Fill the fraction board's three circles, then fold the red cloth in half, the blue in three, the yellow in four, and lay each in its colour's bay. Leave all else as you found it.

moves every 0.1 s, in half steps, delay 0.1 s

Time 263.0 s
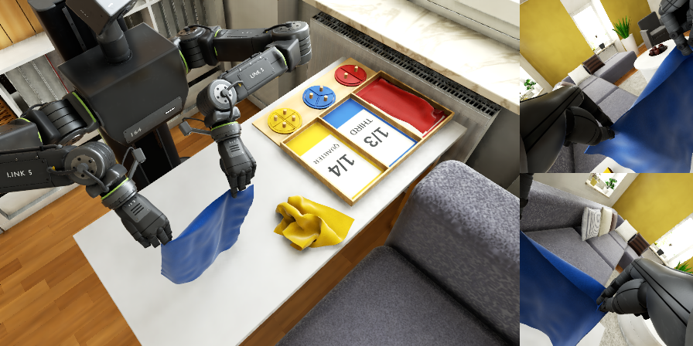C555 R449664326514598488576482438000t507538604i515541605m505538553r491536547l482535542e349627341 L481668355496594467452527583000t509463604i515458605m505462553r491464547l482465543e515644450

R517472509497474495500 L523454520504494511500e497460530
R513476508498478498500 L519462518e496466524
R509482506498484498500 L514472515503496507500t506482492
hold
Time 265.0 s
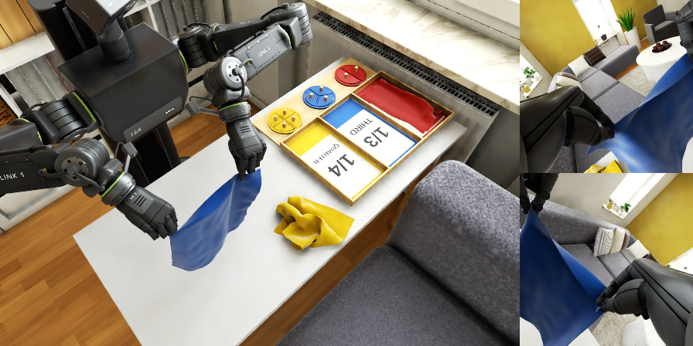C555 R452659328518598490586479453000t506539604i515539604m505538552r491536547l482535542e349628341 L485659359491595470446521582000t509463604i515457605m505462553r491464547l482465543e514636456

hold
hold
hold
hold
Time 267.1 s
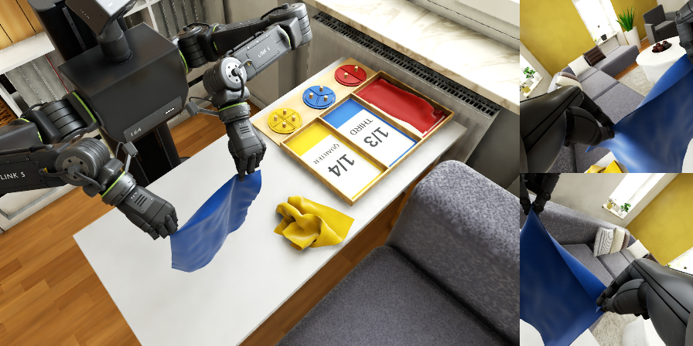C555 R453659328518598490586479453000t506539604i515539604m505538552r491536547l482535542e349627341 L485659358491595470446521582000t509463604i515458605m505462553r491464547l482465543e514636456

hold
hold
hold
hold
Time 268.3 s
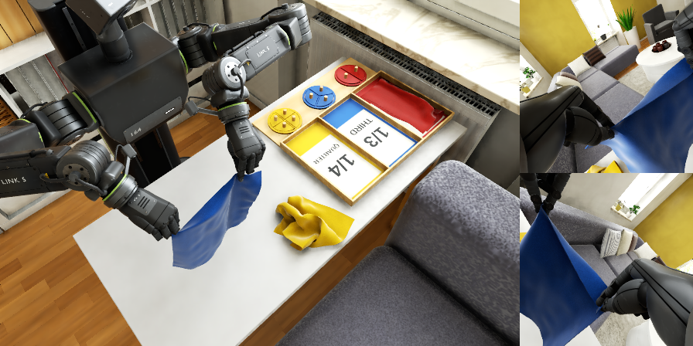C555 R453660328515599492590484460000t506539604i515539604m505538552r491536547l482535542e350628340 L484658358491595470446520582000t509463604i515458605m505462553r491464547l482465543e514636455

R502512502504470513500 L498490500
R504512503504470513500 L498488500502500502500e494490497
R502512502504470513500 L498488502e492482501
R502514502504472513500 L498490502502500500500e491478503
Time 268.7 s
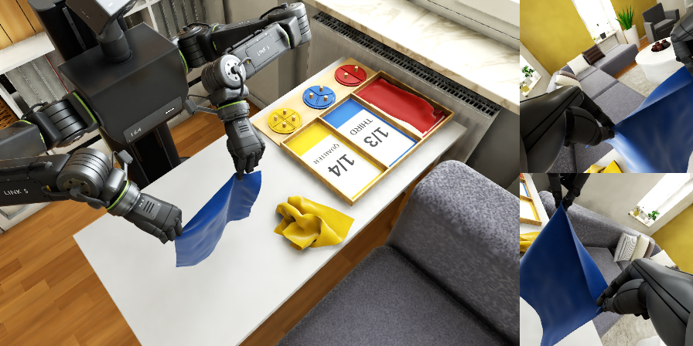C555 R453662328508600496596491474000t506539604i515539604m505538552r491536547l482535542e353630339 L484657358490595471446519582000t509463604i515458605m505462553r491464547l482465543e513635455

R502512502504474513500 L500490502e491478503
R502510502504478511500 L500492502e492484501
R502508502503484509500 L500492502
R500504502501490504500
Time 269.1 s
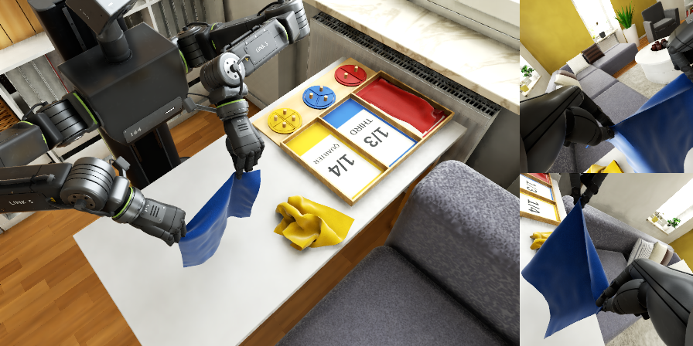C555 R453664328502600499599498488000t506539604i515538604m505538552r491536547l482535542e356631337 L484656357490595472446518582000t509463604i515458605m505462553r491464547l482465543e512632455

R500502502
hold
hold
hold
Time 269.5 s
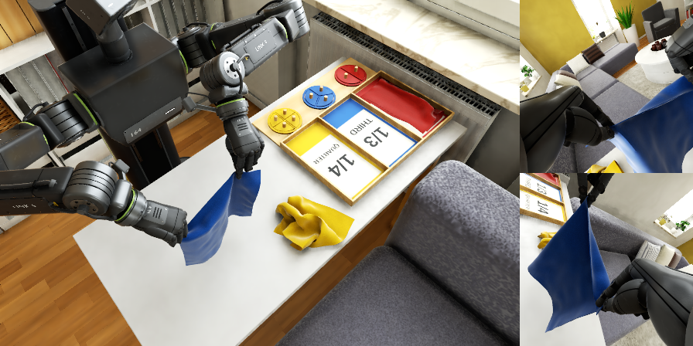C555 R453665328500600500600500492000t505539604i515538604m505538552r491536547l482535542e357632337 L484655357490596472446518582000t509463604i515458605m505462553r491464547l482465543e512631455

hold
hold
R501498496500502498500 L503500496
R504498487499504496500 L506502487498500500500
R510498469497508491500 L513504472494500497500
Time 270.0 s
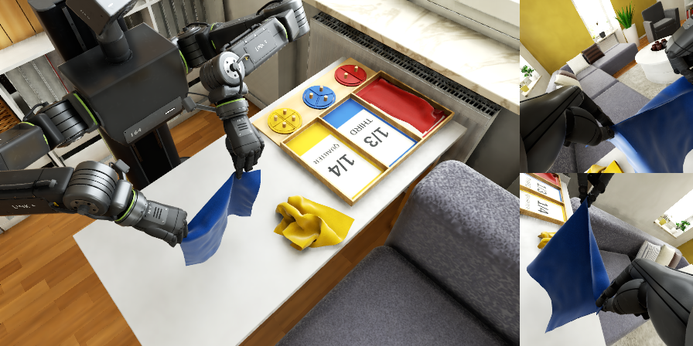C555 R454665328500600500600500492000t505539604i515538604m505538552r491536547l482535542e357632337 L484655357490595472446518582000t509463604i515458605m505462553r491464547l482465543e512631455

R516500454496512489500 L520508457492500497500
R521498441497514485500e509506495 L524510443489502494500
R524498435495516483500e511506496 L527512438487502494500
R524498431495518481500e513506494 L528512434487502492500
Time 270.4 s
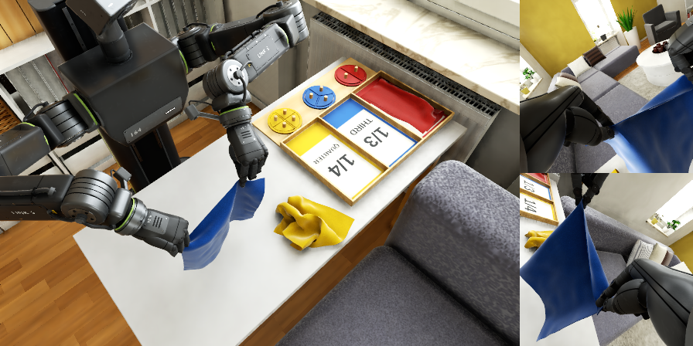C555 R456665322505600499599495487000t505539604i515538604m505538552r491536547l482535542e358633336 L486656351491595470447521582000t509463604i515458605m505462553r491464547l482465543e511633452

R524498431495518481500e514510492 L528514432485502491500
R525498429495518481500e516512493 L528512432485502491500
R525498429495518481500e518512493 L528514432485502491500
R526502434495516481500 L528516436487502492500
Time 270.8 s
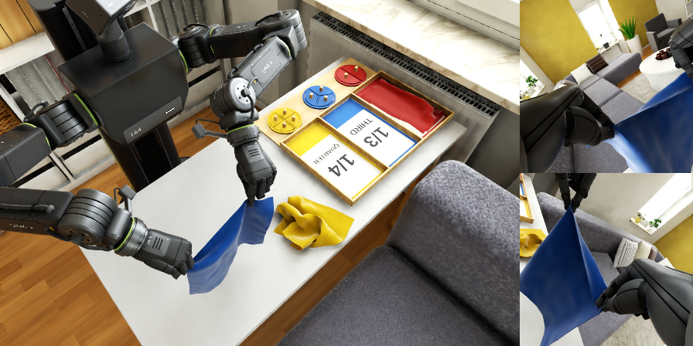C555 R460665312514599497597485478000t505539604i515537604m505538552r491536547l482535542e359634335 L491658341494593464449529581000t509463604i515458605m505462553r491464547l482465543e510635446

R525506441495516483500 L527518442487502494500
R521514453496512487500 L523526453491502494500
R517524464495508491500 L520530465
R514532476 L516538477
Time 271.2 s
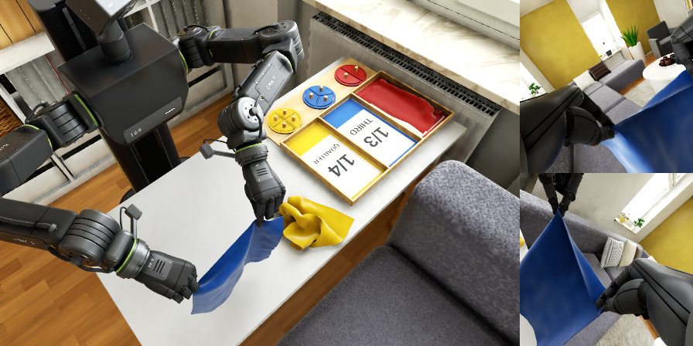C555 R464666302522597493593477471000t505540603i516536603m505538552r491536547l482535542e362636334 L495661331497591459451535580000t509463604i515458605m505462553r491464547l482465543e508639440

R511538484 L513540484496500499500
R508538491 L510540492e503522492
R504538499500502500500 L504538499498500500500e503516494
R494532509502502502500 L494534509502500500500
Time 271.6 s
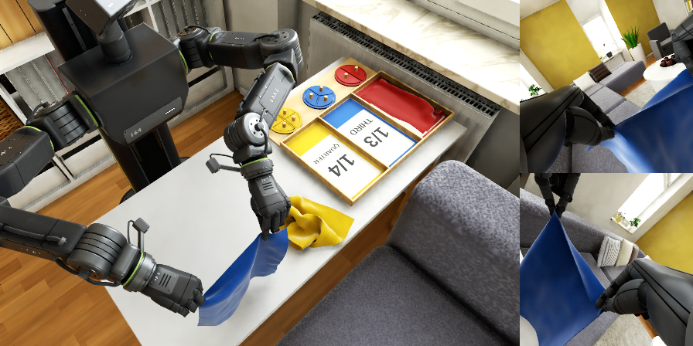C555 R466671298524597492592475470000t505540603i516536603m505538552r491536547l482535542e364638333 L497667327498590457451536579000t509463604i515458605m505462553r491464547l482465543e508643438

R487528518501500506500 L485528518
R479522525503500507500 L479522525504498501500
R474520530503500509500 L474520530506498501500
R472520532503500509500e481494505 L472518534
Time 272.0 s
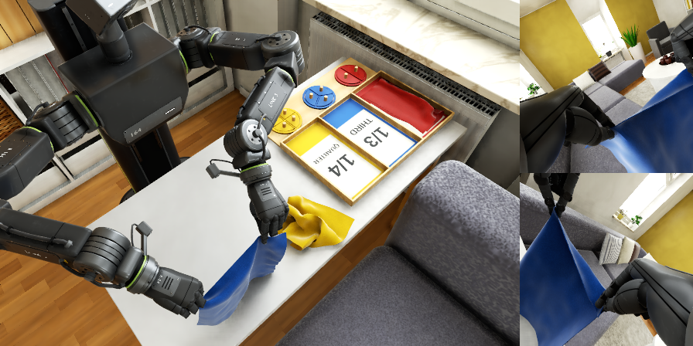C555 R465676299522597492592477469000t505540603i516535603m505538552r491536547l482535542e362639333 L496672329498591458451536580000t509463604i515458605m505462553r491464547l482465543e509644438

R472518534502500511500 L470518533506500501500
R472518534503500509500 L470518533506500501500
R472518534502500511500 L472518534506500499500
R470520533503500509500t509518493 L472518534506500501500
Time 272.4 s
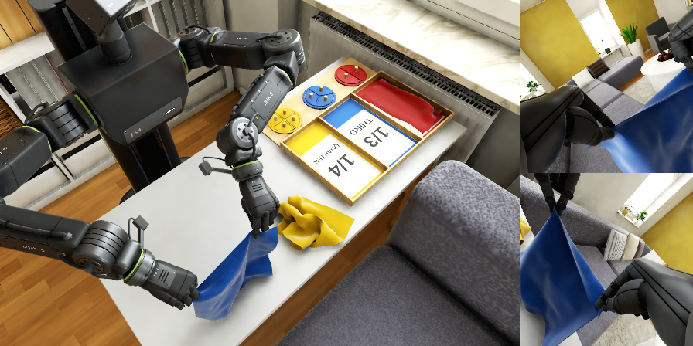C555 R461679303518598494593481469000t505540603i516535603m505538552r491536547l482535542e359639334 L492675333498592460450534580000t509463604i515458605m505462553r491464547l482465543e510644440

R472520532503500509500 L472520534506500501500
R472522532503500509500t509516494 L472524532506500501500e503498507
R474524530503500507500i501495497 L472526530506500501500
R476526530503500507500i501495497 L475528528506500501500
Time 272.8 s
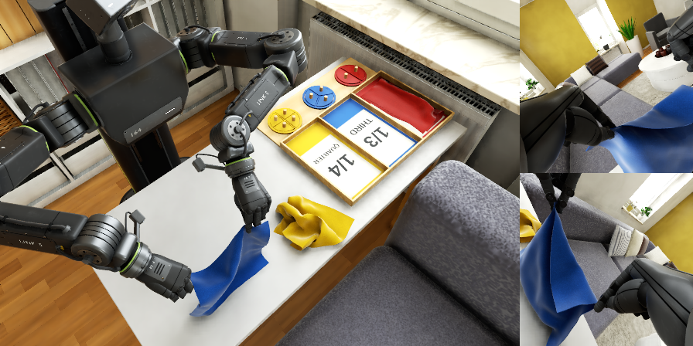C555 R457682308514599495594485468000t506544602i517528599m505539552r491536547l482535542e355639334 L488678337498593463450531581000t509463604i515458605m505462553r491464547l482465543e511645442

R477528528503500507500 L475530528
R477528528503500507500t507495503i498513506m500498501l500500501 L477532528506502501500
R477528528t507493503m500497505r500499503l500499503e484518497 L477532528
R477528528501498506500t507495501m500497507r500498505l501498505e484520497 L477530528506502501500
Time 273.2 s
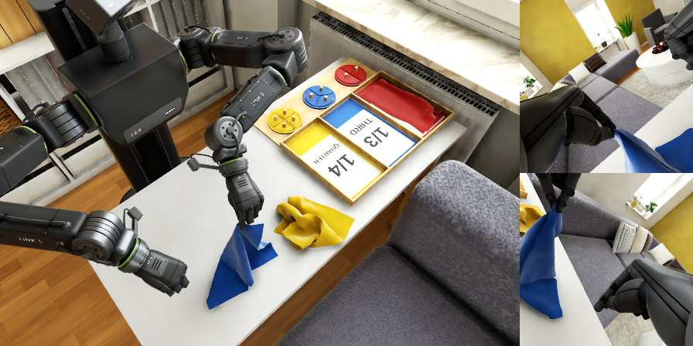C555 R453687312511599496594489468000t506544602i516529600m505539552r491536547l482535542e352640335 L484682342497594465450529582000t509463604i515458605m505462553r491464547l482465543e512645442

R477528526m500498507r500498506l501498505 L475530526
R477528526503500507500m500500505 L475530526504500501500
R477528526t505497501m500500503r500500503l500500502 L475532526504502503500
R477528528503500507500r500500502 L477532528506502503500
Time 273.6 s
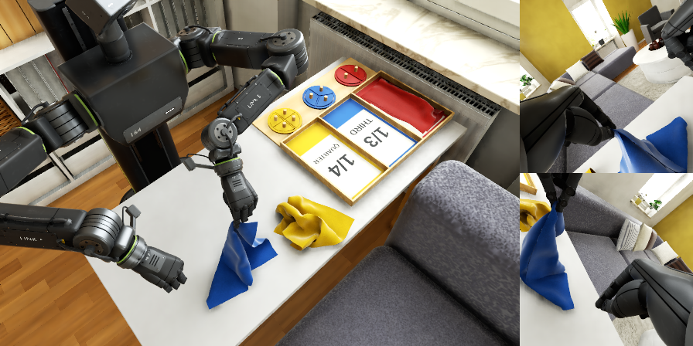C555 R449692316508600497595492468000t507539603i516535603m505536560r492534553l482533548e349643334 L480688346497595468451527583000t509463604i515458605m505462553r491464547l482465543e512647443

R477528528m500500501l500500501 L477530528
R477528528501500506500i500507502m500500501l500500501 L475530528506502501500
R477528528501500506500 L475530526
R477528528503500507500t505502500i501502501m501500500r500500499e486522500 L475532526504500501500e501508496
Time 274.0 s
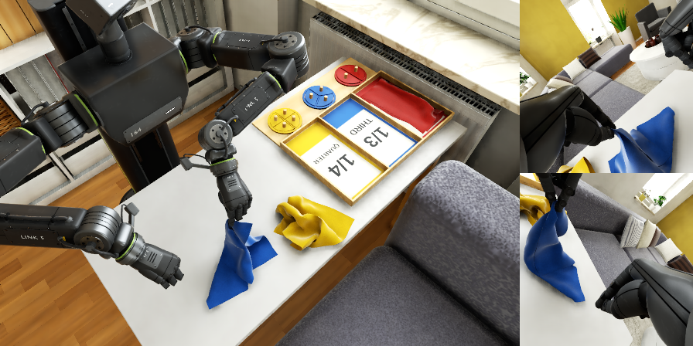C555 R445696320505600498595495468000t507539603i516535603m505536562r492534555l482533550e346645335 L476693350495595470451524584000t509463604i515458605m505462553r491464547l482465543e513649443

R477528528m500500498r500500498l500500498 L477532526504500501500
R477528526503500505500m500500497r500500497 L477530526504500501500
R477526524501500504500l501500498 L477528524506502501500
R482520519501500504500i500502501m500500498r500501498l501501498 L482522521
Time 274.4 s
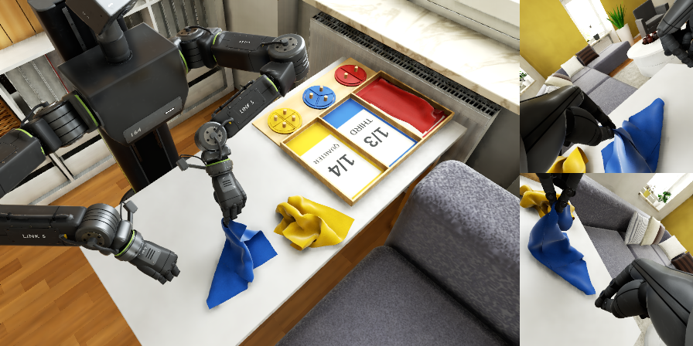C555 R441701324502600499595498468000t508541603i517536603m505537560r492534553l482533548e344648335 L472698354495596472451522584000t509463604i515458605m505462553r491464547l482465543e513650442

R487514516t503500500m500500498 L487516516
Rt503496501i500506502m500500499 L492510511
R497504508i500506502m500500501r500499502l500500501
Rm500500503l500499502
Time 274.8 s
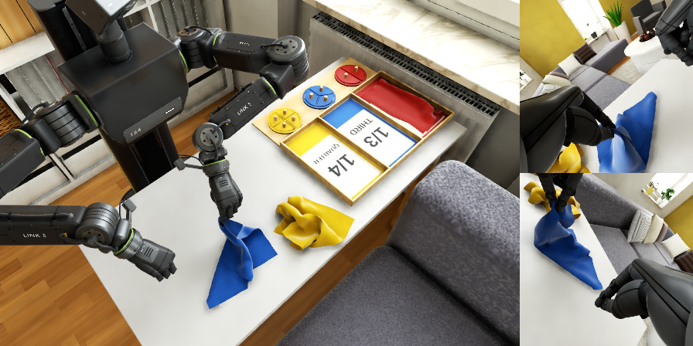C555 R439704327500600500595500468000t507540602i517537604m505537558r492535551l482534546e342649335 L470701356495596474452520585000t509463604i515458605m505462553r491464547l482465543e513651442

Rr500499503l500499503
Rm500500502r500500502
Ri501505502
hold
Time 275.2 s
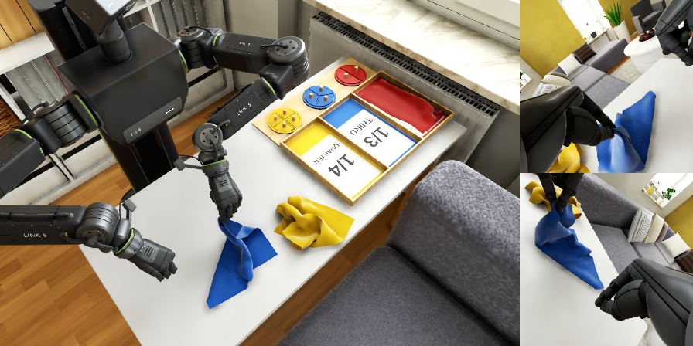C555 R439704327500600500595500468000t508539603i517538604m505537561r492534555l482533550e342649335 L470701356495596474452520585000t509463604i515458605m505462553r491464547l482465543e513652442

Rt502498501
hold
R501498504t502499501i500503501
Rt502499500i500502500
Rt502500500i500501500m500500499r500500499l500500499
Rt502501499i501500500m500500498r500500498l500500498
R500498502t502501500m500500497r500500498
Rr500500498l500501498
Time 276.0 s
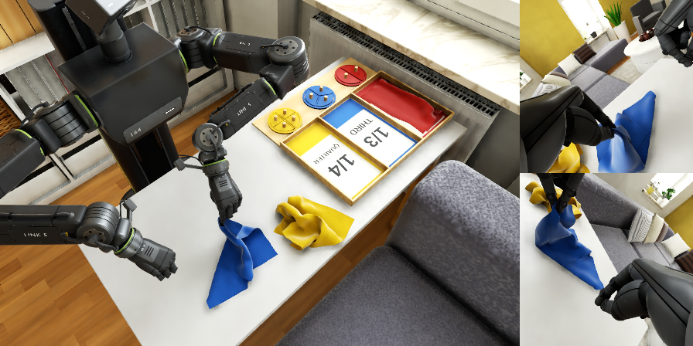C555 R439704327500600500595500468000t508540602i517538604m505537561r492534554l482533549e342649335 L470701356495596474452520585000t509463604i515458605m505462553r491464547l482465543e513652442

Rm500500498r500501498
Rt501499501i500501501
Rt500489503i500511503m500499509
Rt500475504i501531504m499507529r500500501
Rt501461502i504542502m499531544r500500502l500500501
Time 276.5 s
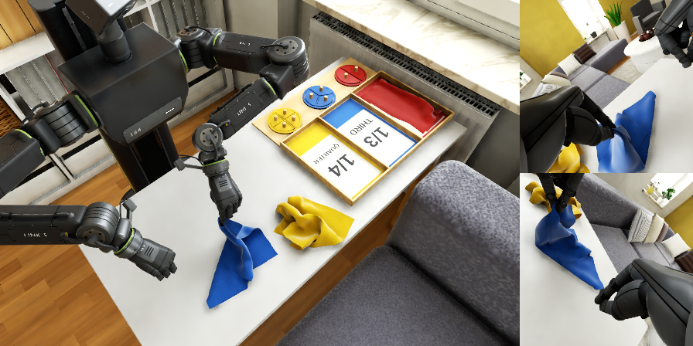C555 R439704327500600500595500468000t508534604i518543606m505535564r492535551l482534547e342649335 L470701356495596474452520585000t509463604i515458605m505462553r491464547l482465543e513652442

Rt503463499i504537498m500549535l501499502
Rt503473497i502522497r500500502l501499503
Rt502485497i500513497m501521502
Ri500508497m501511499r500500501
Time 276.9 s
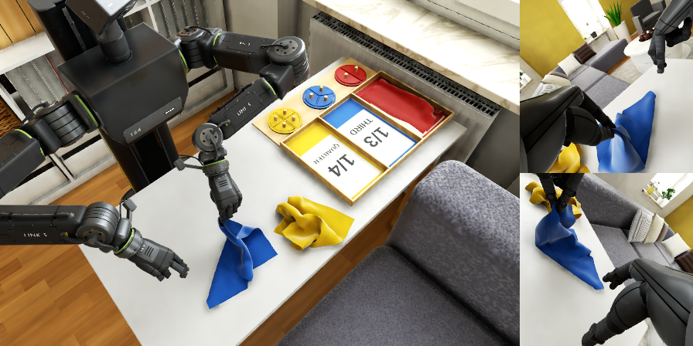C555 R439704327500600500595500468077t511493604i521583606m505582606r492535554l482533549e342649335 L470701356495596474452520585000t509463604i515458605m505462553r491464547l482465543e513652442

Rt501498499r500499501
R498498502t501506501i500496500m500493500 L500496502
R493498503t501512501i499490500m500488500 L498494500
R487498502498500498500t501516501i499491499m500488500 L497486495
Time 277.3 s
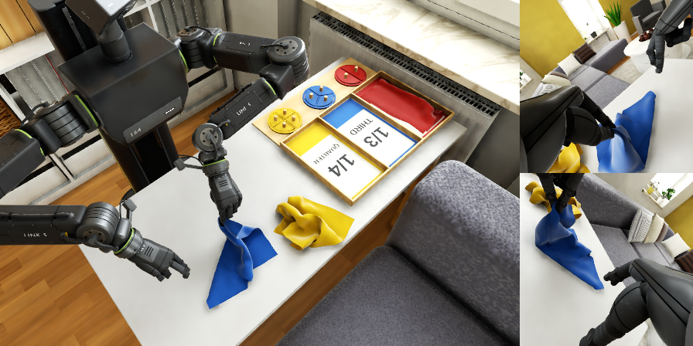C555 R439704327500600500595500468077t512493604i521583606m505583605r492534555l483533550e342649335 L470701356495596474452520585000t509463604i515458605m505462553r491464547l482465543e513652442

R479496502497502493500t501513501m500489500 L494478491
R471496501497502491500t500513500i500493499m500488500 L491470484500502500500
R465496502496504489500t500512500i500489500m500488500 L489464482502502500500
R463496502496504489500t500505500i500487501m500495500 L489460480
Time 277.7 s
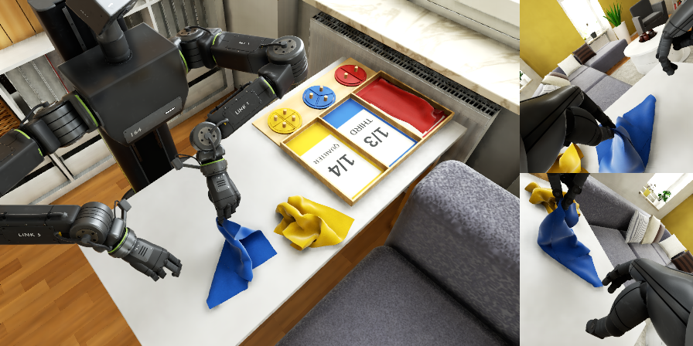C555 R436704327503600499594497467046t512511605i520572605m505568605r492534555l483533550e339651336 L469698354494597474452520586000t509463604i515458605m505462553r491464547l482465543e512650441

R463496504496504489500t500503500i500495500m500495500 L489458480502502502500e484474485
R463494502496504489500t500499500i500499500m500499500 L489458480
R463494504496504489500t500505499i500498499m500496499 L489460480502504502500
R463494502496504489500t500501500i500497500m500499500 L489460480
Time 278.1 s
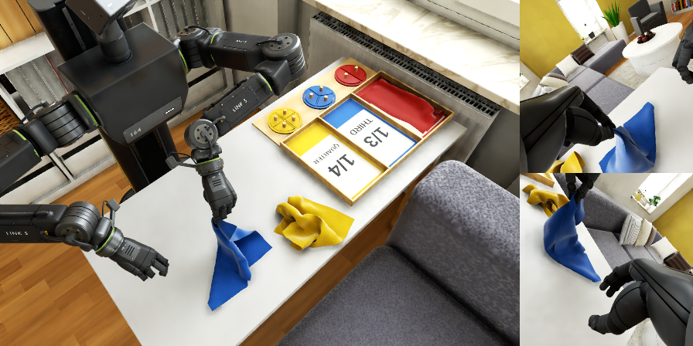C555 R431703327508600497594491466036t512515605i520564605m505562605r492534555l483533550e331656340 L467693351494597476453519586000t509463604i515458605m505462553r491464547l482465543e510647439

R463496504496504489500t500503500m500498500 L487460479
R465498504496504489500t501509498i499495499m500495499r500500498l500500499 L488460477500502500500
R467498504494504489500t500501500i499500500m500501500r499500500l499500500 L486460477
R471500505494504487500i500501500m500502500r500500501l500500501 L484464477
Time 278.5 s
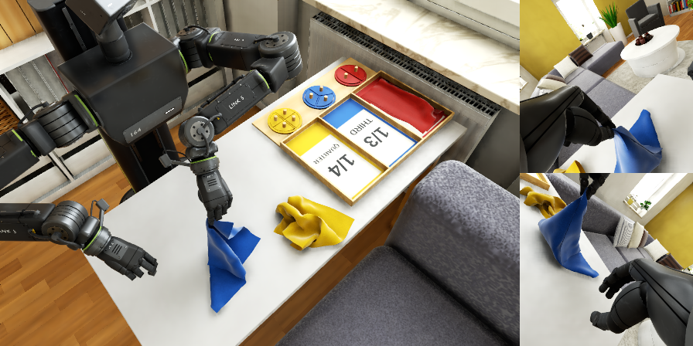C555 R425703327515599494592484464024t513522604i519559605m505558605r492534554l482533549e323661344 L465686347493597476454518587000t509463604i515458605m505462553r491464547l482465543e508644437

R473500503494506487500l500500501 L484464477
R477502506494506487500 L482466476
R477502506494506487500t500499500 L482464474
R477502506494506487500 L480466476e474480477
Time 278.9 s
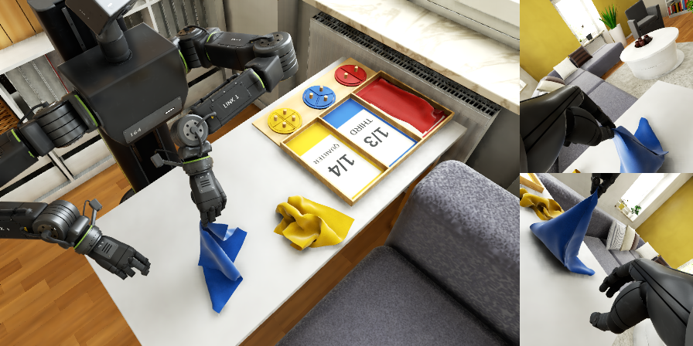C555 R421703327522597490589476462030t512518604i520561605m505561605r492534556l482533550e317666349 L463681343493597477455518587000t509463604i515458605m505462553r491464547l482465543e505641433

R477502506493506484500 L480466476
R479502506492506486500 L480466476
R479502506494506487500 L482466476
R482502507494506489500 L485470481
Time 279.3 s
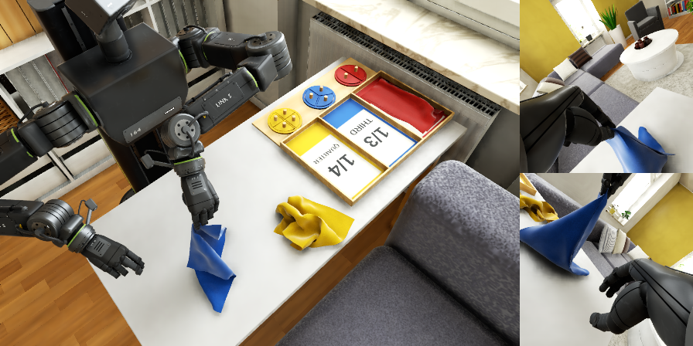C555 R418703327528595487586469460030t512518604i520561605m505561605r492534556l482533550e312670355 L460677340493597477454517587000t509463604i515458605m505462553r491464547l482465543e501639430

R485502505495504491500 L488478486
R491500505497504493500 L492486490
R495500503
L498494500
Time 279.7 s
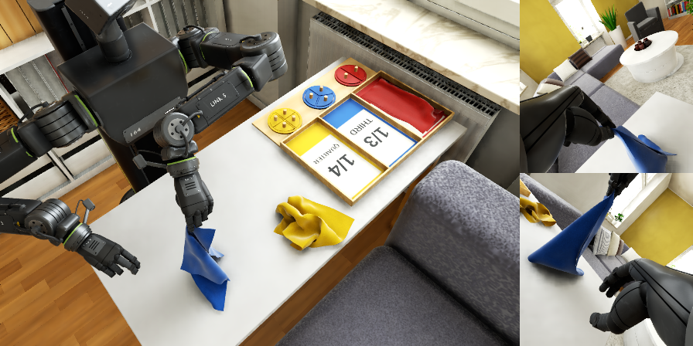C555 R416704328533593483583463459030t512518604i520561605m505561605r492534556l482533550e309673359 L458673337493597477454518587000t509463604i515458605m505462553r491464547l482465543e498637428

L500496502
hold
hold
hold
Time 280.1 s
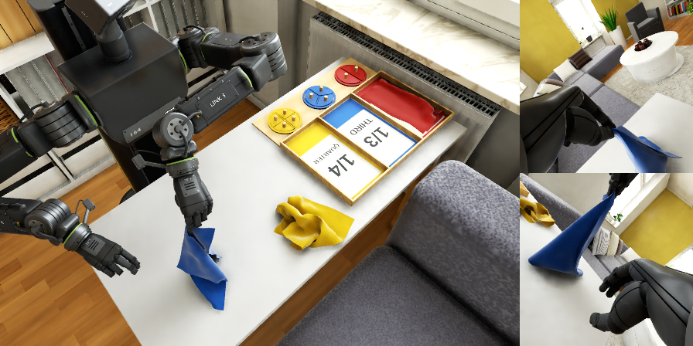C555 R416704328533593483583463458030t512518604i520561605m505561605r492534556l482533550e309674360 L458673336493597476454518587000t509463604i515458605m505462553r491464547l482465543e498637427

hold
hold
L501498504
hold
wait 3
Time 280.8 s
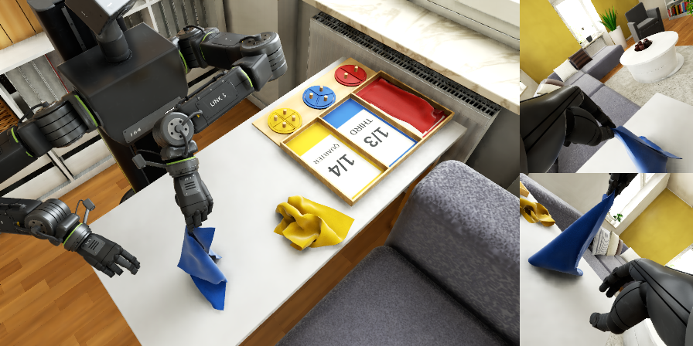C555 R416704328533593483583463458030t512518604i520561605m505561605r492534556l482533550e309674360 L458672336493597476454518587000t509463604i515458605m505462553r491464547l482465543e498637428

hold
R502498502503502496500t500498500i500502500m500501500
R506498503505504493500
R511498504512510488500
R519498505517514483500e506490489
R523498506522520478500e511488486
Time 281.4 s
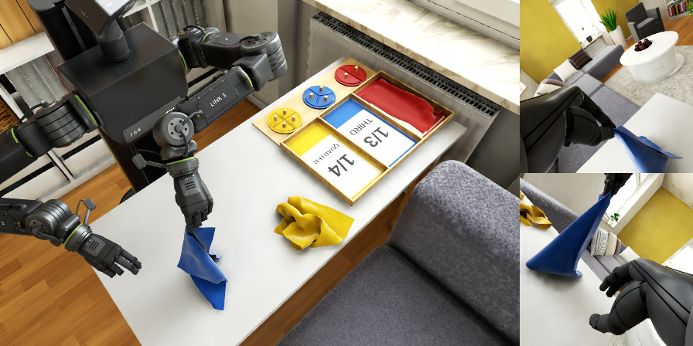C555 R417704328536592486580461455033t512516604i520562605m505562605r492534556l482533550e309674360 L458672336493597476454518587000t509463604i515458605m505462553r491464547l482465543e498637428

R528498505525522474500e509484483
R530496505525524472500e514482480
R530496505527524472500e516484478
R529496507527524472500e516486478
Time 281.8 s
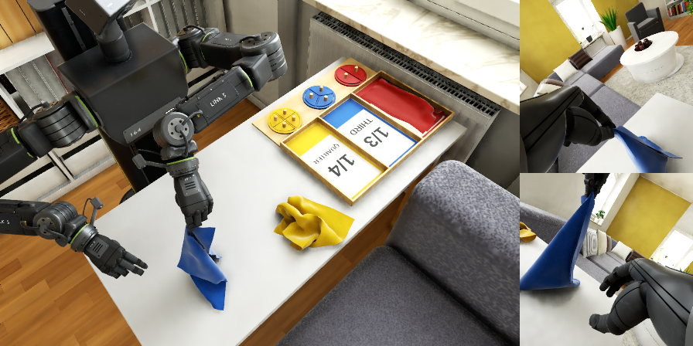C555 R421703328547588492569458441034t512516604i520563605m505562605r492534556l482533550e310672357 L458672336493597476454518587000t509463604i515458605m505462553r491464547l482465543e498637428

R529498507527524472500e518486477
R529498507528524470500e519484475
R529498507528524470500e523482474
R529498507528524470500
